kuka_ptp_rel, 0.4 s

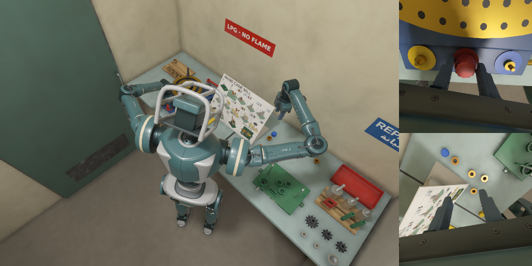R joints 118 71 -101 102 -78 103 103, 415 -379 1173, 0 0 -100, -95 -33 0, 46. L joints 88 49 -115 77 -86 64 -13, 519 344 902, 1 0 -100, -65 -76 -1, 39. Torso joints 481. Base. Camera -451 -200 2153, 53 17 -83, 28 -96 -2

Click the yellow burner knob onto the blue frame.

R: PTP_REL {A1 0.02, A2 0.07, A3 0.01, A4 0.06, A5 0.00, A6 0.01, A7 0.00}
L: PTP_REL {A1 1.58, A2 0.87, A3 0.26, A4 1.82, A5 -0.08, A6 1.46, A7 0.59}
L: GRIP(43.8)
